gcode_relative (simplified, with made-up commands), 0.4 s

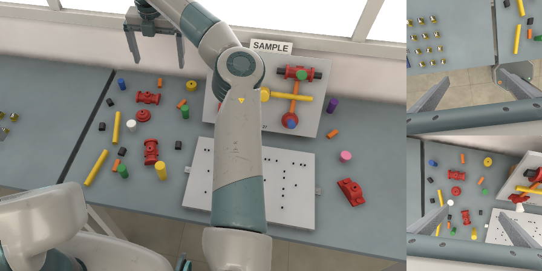R 701 61 303, 0 0 -100, 0 -100 0, 128. L 386 495 268, 0 0 -100, 0 -100 0, 128. Base. Camera 14 -218 964, 55 12 -83, 18 -98 -2

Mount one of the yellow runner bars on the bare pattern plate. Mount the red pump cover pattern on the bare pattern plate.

T1 G91 G1 X-0.2 Y9.6 Z-1.2 A-0.1 B-1.0 C2.5 S128.0
T2 G91 G1 X3.6 Y-30.8 Z-0.7 A-0.1 B0.1 C-1.0 S128.0
